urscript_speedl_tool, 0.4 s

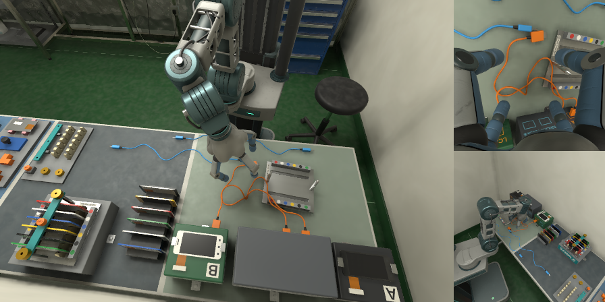R 36 572 327, 32 95 0, 67 -22 -71, 102, tips 0 -60 158, 61 0 158, 0 61 157, -60 0 157. Base. Camera 689, 0 84 54, 100 0 0

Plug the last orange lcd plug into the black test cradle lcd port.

speedl(in_tool([0.041, -0.038, 0.033, -0.37, 0.42, -0.07]), a=5)
rq_move(146)
set_thumb([0.000, 0.040, 0.000])
set_index([-0.037, 0.000, 0.000])
set_middle([0.000, -0.037, 0.000])
set_ring([0.035, 0.000, 0.000])
set_base([0.000, 0.000, 0.000])
